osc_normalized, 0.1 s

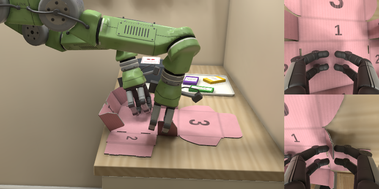R 628 -149 36, -20 14 -97, -5 -99 -14, 11, tips 18 -13 131, 18 13 131, -18 14 131, -18 -13 131. L 579 3 11, 33 -21 -92, -10 -98 19, 12, tips 18 14 131, 18 -14 130, -18 -14 130, -18 14 130. Base. Camera 643 -1129 481, -6 94 -34, 100 7 3

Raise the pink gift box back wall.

[0.000, 0.000, 0.000, 0.000, 0.000, 0.000, 0.95, 0.000, 0.013, 0.000, 0.000, -0.009, 0.000, 0.000, -0.009, 0.000, 0.000, 0.009, 0.000, 0.000, 0.000, 0.000, 0.000, 0.000, 0.000, 0.82, 0.000, 0.000, 0.000, 0.000, 0.000, 0.000, 0.000, 0.000, 0.000, 0.000, 0.000, 0.000, 0.000, 0.000, 0.000]
